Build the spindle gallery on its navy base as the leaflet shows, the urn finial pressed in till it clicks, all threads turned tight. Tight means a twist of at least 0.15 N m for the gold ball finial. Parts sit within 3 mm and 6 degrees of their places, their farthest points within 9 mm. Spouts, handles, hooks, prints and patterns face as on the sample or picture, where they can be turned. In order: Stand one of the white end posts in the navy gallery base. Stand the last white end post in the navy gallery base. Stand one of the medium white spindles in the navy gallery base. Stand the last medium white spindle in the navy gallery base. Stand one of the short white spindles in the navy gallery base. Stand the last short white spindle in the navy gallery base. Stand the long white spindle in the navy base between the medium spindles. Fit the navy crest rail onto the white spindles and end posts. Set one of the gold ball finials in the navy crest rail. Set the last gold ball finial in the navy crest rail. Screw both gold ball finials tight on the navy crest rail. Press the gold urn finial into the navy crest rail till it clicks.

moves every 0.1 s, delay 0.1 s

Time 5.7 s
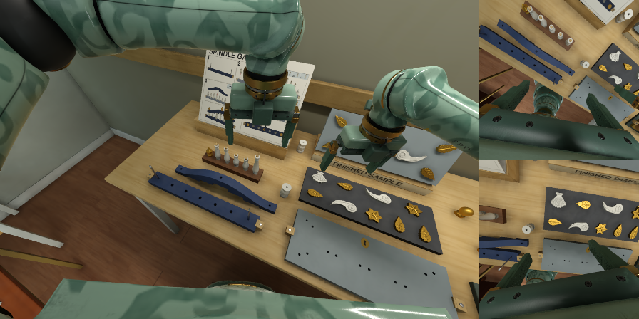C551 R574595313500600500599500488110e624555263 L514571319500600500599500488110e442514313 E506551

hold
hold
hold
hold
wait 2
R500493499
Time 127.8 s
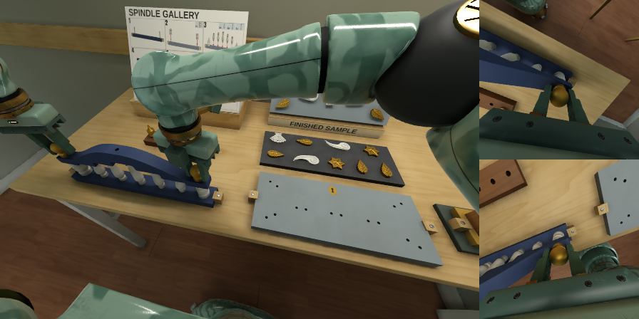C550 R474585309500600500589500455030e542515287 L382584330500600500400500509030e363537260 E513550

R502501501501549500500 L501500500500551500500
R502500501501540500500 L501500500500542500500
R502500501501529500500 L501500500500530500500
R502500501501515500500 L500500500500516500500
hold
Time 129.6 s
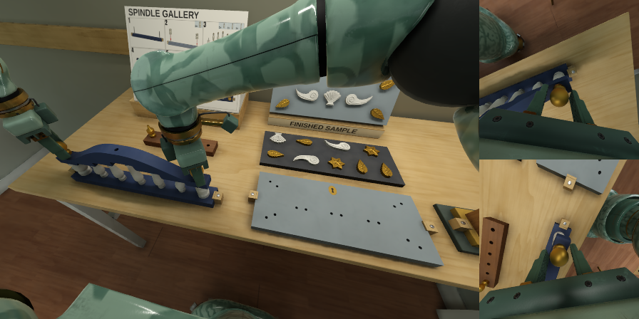C550 R474585309500600500541500409042e538508283 L383584330500600500430500571042e363537260 E513550

R500500499500455499500 L500499500500453500500
R500500499500450500500 L500500499500448500500
R500500500499450500500 L500500499500447500500
R500500500499450500500 L500499499500447500500
R500500499500450500500 L500499500500447500500
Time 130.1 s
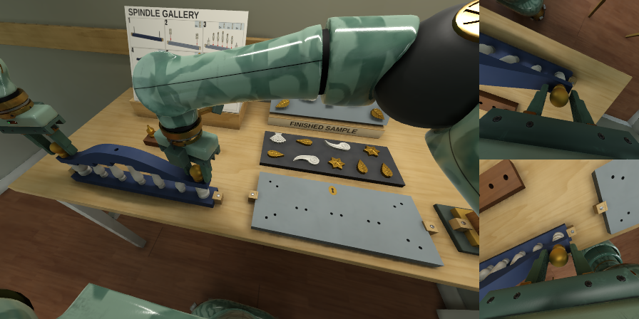C550 R474585309500600500595500468042e542517287 L382584330500600500400500494042e363536260 E513550

R500500499500450500500 L500500500499447500500
R500500499500450499500 L500499500500447500500
R500500500500450499500 L500499499500447501500
R499499499500450500500 L500499499500447501500
R500499499500450500500 L501499500500447500500
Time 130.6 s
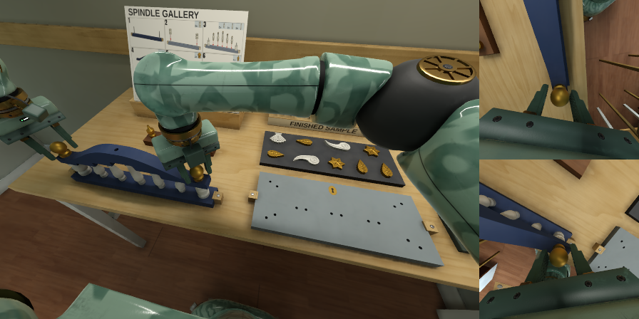C550 R474585309500600500581500558042e544527290 L382584330500600500451500413042e363536260 E513550

R500500499500450499500 L501500499500447500500
R500500500500450499500e499509500 L500500499500447500500e500503501
R500500499499450499500e498519500 L500500499500447500500
R500499499499450500500 L500499500500447500500
R500500500500450500500 L500500500499447500500
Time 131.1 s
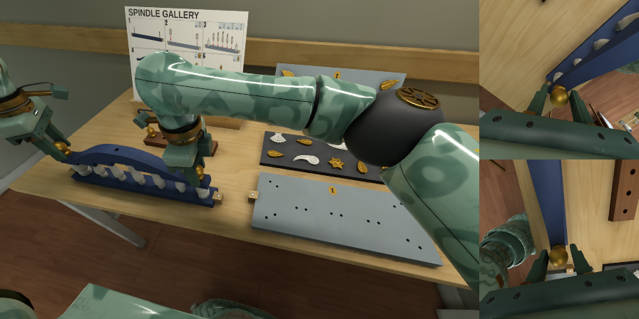C550 R474585309500600500500500600042e544536291 L383584330500600501547501412042e363536260 E513550

R500500500500450500500 L500499500500447500500
R499500499500450499500 L500499499500447500500
R500499499500450499500 L500499499500447500500
R500499499500450500500 L500499500500447500500
R500500500500450500500e499506499 L500500499500447500500
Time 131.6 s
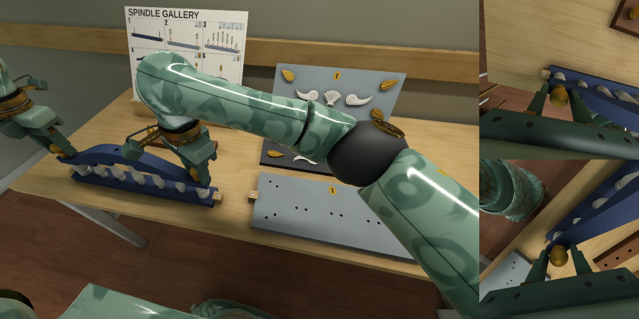C550 R474585309500600500419500558042e542545290 L382584330500600500600500492042e363536260 E513550

R500500500500450499500e499501500 L501500499500447500500
R500499499500450499500e500500500 L500499499500447500500
R500500499500450500500e501499500 L500499500500447500500
R501500500500450500500e501498500 L500499500500447500500
R500499499499452500500e500501500 L501500499500449500500
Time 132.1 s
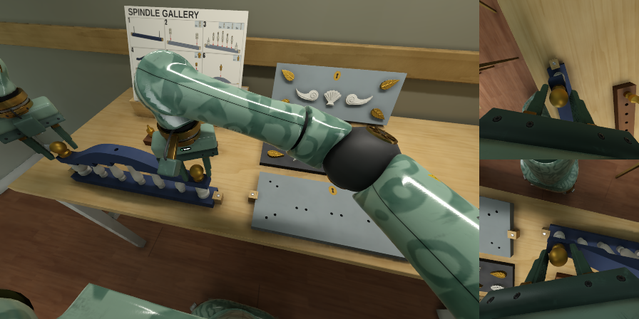C550 R474585309500600500405500468042e542547289 L382584330500600500560500580042e363535260 E513550

R500499499499461500500e500499501 L500500499500458500500
R500500500500473500483 L500499500500471500483
R501500500501495500500 L500498500500494500500
R500500499500517500500 L501499499500518500500
R500500499500535500500 L500499500500537500500
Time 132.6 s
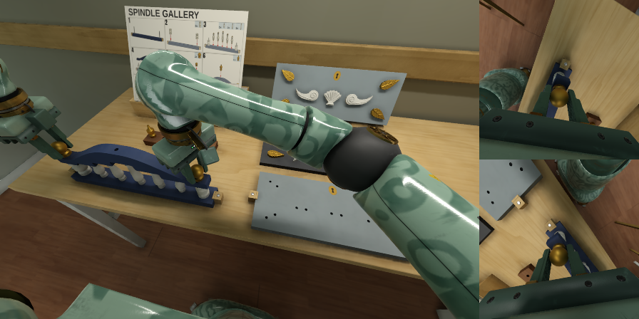C550 R474585309500600500437500422030e542547290 L382584330500600500504500600030e363535260 E513550

R500500499500546500500 L500499500500548500500
R501500499500550500500 L500500500500552500500
R501500499500551500500 L500500500500554500500
R500500499501551500500 L500500500500554500500
R500500499501551500500 L500500500500553499500
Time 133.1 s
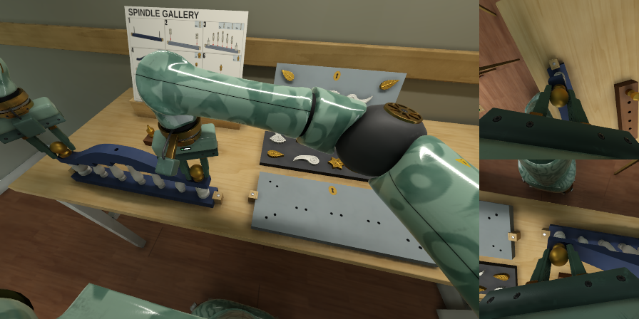C550 R474585309500600500400500492030e543538291 L382584330500600500578500563030e363535260 E513550

R500500499500550501500 L500500500500553499500
R500500499500550501500 L500500500500553499500
R500500499501551500500 L500500500501553499500
R500500499501551500500e499489498 L500500500501553499500e500504500
R500500500501550501500e499482497 L500500500500553500500
